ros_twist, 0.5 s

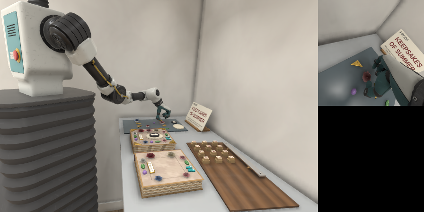R 650 -153 33, 0 1 -100, 95 -32 0, 25, tips 16 19 106, 16 75 108, 6 43 75, -10 41 66, -22 40 59. Base. Camera -304 -778 398, 80 56 -23, 58 -81 5

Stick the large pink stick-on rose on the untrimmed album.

twist: {linear: {x: -0.005, y: -0.001, z: -0.049}, angular: {x: -0.01, y: -0.01, z: -0.02}}
gripper: {position: 0.025}
thumb: {thumb_x: 0.000, thumb_y: 0.000, thumb_z: 0.000}
index: {index_x: 0.000, index_y: 0.000, index_z: 0.000}
middle: {middle_x: 0.000, middle_y: 0.000, middle_z: 0.000}
ring: {ring_x: 0.000, ring_y: 0.000, ring_z: 0.000}
little: {little_x: 0.000, little_y: 0.000, little_z: 0.000}
cmd_vel: {linear: {x: 0.000, y: 0.000}, angular: {z: 0.000}}
